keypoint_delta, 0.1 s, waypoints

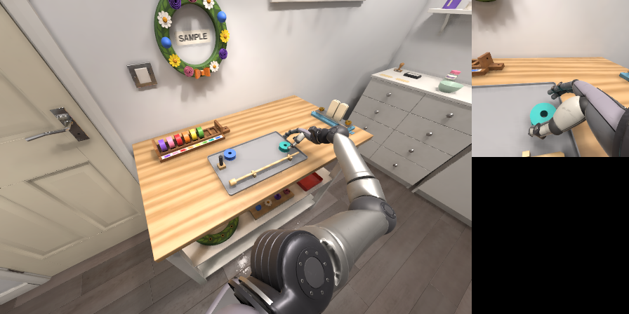R 238 467 559, -71 70 2, 2 0 100, 67, tips 12 -1 104, 20 79 105, 5 79 106, -9 34 55. Base. Head -50 45. Camera 517, 0 71 70, 100 0 0

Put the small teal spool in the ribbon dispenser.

R500523500500501495500501504t500500500i500499500m500500500r500500499 B500500500 E503498
